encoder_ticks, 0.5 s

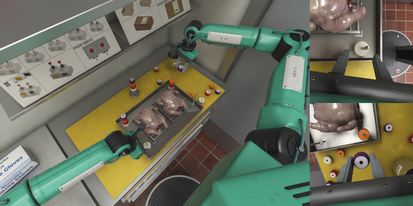R joints 113 71 -118 97 -74 79 -67, 561 -456 207, 0 18 -98, 100 -2 0, 34. L joints 89 27 -106 121 -97 51 -6, 410 -36 115, -7 -43 -90, -98 17 0, 49. Torso joints 746. Base. Camera 212 73 856, 38 -36 -86, -69 -72 0
3339,2851,701,3148,1210,2943,1288,34,3063,2352,840,3425,942,2626,1985,49,746,0,0,2048

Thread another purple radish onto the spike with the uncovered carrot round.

3313,2808,710,3161,1209,2912,1338,29,3063,2352,840,3425,942,2626,1985,49,746,0,0,2048
